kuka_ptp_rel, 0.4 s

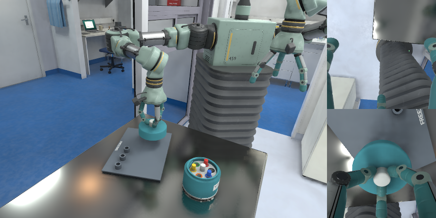R joints 72 82 -77 119 -128 104 -11, 362 -438 102, 1 -1 -100, -97 -26 0, 22, tips 0 -18 146, 16 10 147, -17 10 146. L joints 109 7 -85 88 -113 121 -48, 451 -43 308, 0 0 -100, 0 -100 0, 142, tips 0 82 147, 71 -41 147, -71 -41 147. Torso joints 430. Base. Camera 1069 -500 517, -88 13 -45, 12 99 5

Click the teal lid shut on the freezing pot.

R: PTP_REL {A1 8.05, A2 -11.90, A3 1.50, A4 -8.57, A5 -3.78, A6 13.15, A7 -3.88}
R: GRIP(7.4)
R: SET_index({index_x 1.4, index_y -1.2, index_z -0.4})
L: PTP_REL {A1 -0.02, A2 -0.02, A3 -0.06, A4 -0.16, A5 0.00, A6 -0.02, A7 -0.14}
